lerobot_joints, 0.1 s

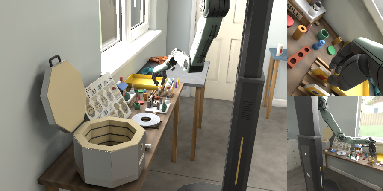R joints 64 26 64 31 -66 -76, 448 -531 89, 0 -23 -97, 100 2 0, 15, tips 19 39 149, 31 73 150, 8 73 150, -13 48 79. Torso joints 722. Base. Camera -12 1526 846, 25 -89 -38, -96 -27 1
{"j1.pos": 63.9, "j2.pos": 26.4, "j3.pos": 64.5, "j4.pos": 30.8, "j5.pos": -65.9, "j6.pos": -75.7, "grip.pos": 13, "thumb_x.pos": 19.3, "thumb_y.pos": 39.0, "thumb_z.pos": 149.0, "index_x.pos": 30.8, "index_y.pos": 72.8, "index_z.pos": 150.3, "middle_x.pos": 8.4, "middle_y.pos": 72.6, "middle_z.pos": 149.7, "ring_x.pos": -13.3, "ring_y.pos": 48.4, "ring_z.pos": 79.4, "t1.pos": 722.2, "forward.pos": 0.0, "left.pos": 0.0, "turn_left.pos": 0.0}

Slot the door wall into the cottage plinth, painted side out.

{"j1.pos": 63.9, "j2.pos": 26.6, "j3.pos": 63.1, "j4.pos": 31.1, "j5.pos": -64.9, "j6.pos": -76.4, "grip.pos": 13, "thumb_x.pos": 19.3, "thumb_y.pos": 39.0, "thumb_z.pos": 149.0, "index_x.pos": 30.9, "index_y.pos": 73.5, "index_z.pos": 150.4, "middle_x.pos": 8.4, "middle_y.pos": 72.5, "middle_z.pos": 149.7, "ring_x.pos": -13.3, "ring_y.pos": 48.5, "ring_z.pos": 78.7, "t1.pos": 722.1, "forward.pos": -0.1, "left.pos": 0.0, "turn_left.pos": 0.0}
